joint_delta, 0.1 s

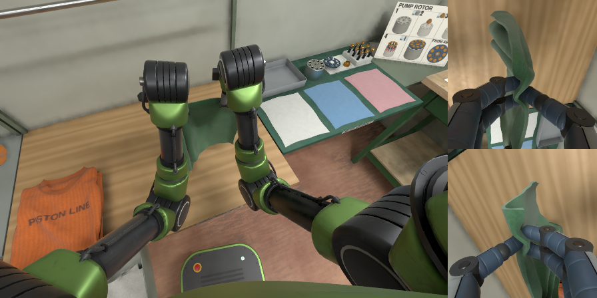R joints -18 30 131 -15 -107 -168, 557 -97 1152, 25 7 -97, -97 8 -24, 0, tips 0 -7 142, 12 8 144, -12 8 145. L joints -29 30 129 -29 -108 -162, 540 41 1152, 25 -4 -97, 95 18 24, 0, tips 0 7 142, 12 -8 145, -12 -7 145. Torso joints 607. Base. Head -10 58. Camera 102 -12 1599, 52 -9 -85, -18 -98 0

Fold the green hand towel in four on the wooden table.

R500500500500500500501t500511495i500492496m500490496 Lt500489494i500511496m500508496 E501500
